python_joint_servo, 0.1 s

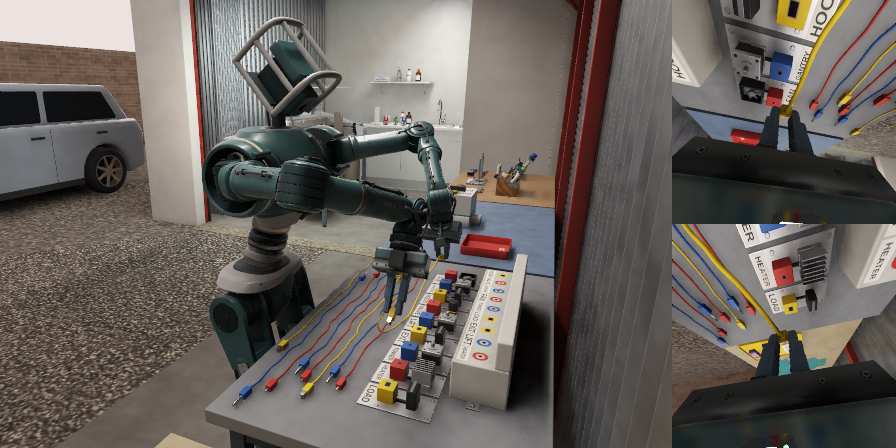R joints 100 36 -113 106 82 -101 -21, 436 -246 163, 0 -52 -85, 100 0 0, 14. L joints 103 34 -125 105 83 -88 -20, 433 254 120, 0 47 -88, -100 -1 0, 14. Torso joints 471. Base. Camera 695 -1114 603, -39 88 -28, 91 41 1
right.servo_j([1.744, 0.621, -1.966, 1.845, 1.426, -1.763, -0.371])
right.gripper.move(0.014)
left.servo_j([1.804, 0.598, -2.176, 1.840, 1.457, -1.528, -0.344])
left.gripper.move(0.014)
torso.move(0.471)
base.move(0.000, 0.000, 0.000)

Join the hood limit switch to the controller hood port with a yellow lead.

right.servo_j([1.733, 0.571, -1.854, 1.773, 1.517, -1.702, -0.393])
right.gripper.move(0.000)
left.servo_j([1.828, 0.674, -2.130, 1.796, 1.514, -1.447, -0.471])
left.gripper.move(0.000)
torso.move(0.472)
